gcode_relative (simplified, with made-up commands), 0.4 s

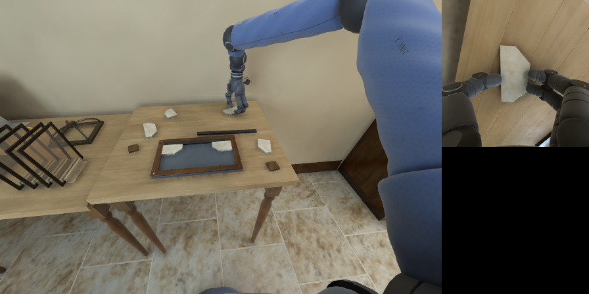R 943 -180 11, -1 0 -100, -93 -38 0, 45, tips 0 -36 160, 15 31 160, -15 31 160. Base. Head -6 43. Camera 140 -13 485, 73 -8 -68, -11 -99 0

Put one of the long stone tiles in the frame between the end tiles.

G91 G1 X-0.8 Y-0.3 Z3.2 A0.0 B0.0 C0.0 S30.0
M100 (thumb) 0.0 3.2 -1.1
M100 (index) 0.0 -2.2 0.0
M100 (middle) 0.0 -1.2 0.1
